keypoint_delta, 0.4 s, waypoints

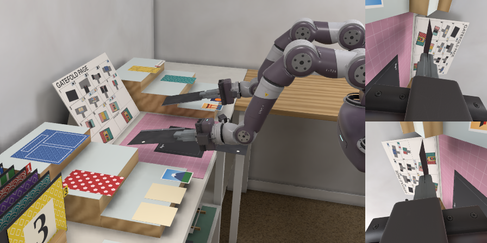R 93 589 1562, -96 23 15, 23 97 -3, 0. L -2 589 1184, -92 23 31, -21 -97 8, 0. Base. Camera 713, 1 41 91, 100 -2 0

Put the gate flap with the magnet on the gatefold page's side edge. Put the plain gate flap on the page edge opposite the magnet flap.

R530495469512553470521550471 L548492533524555519532552514 B500500500
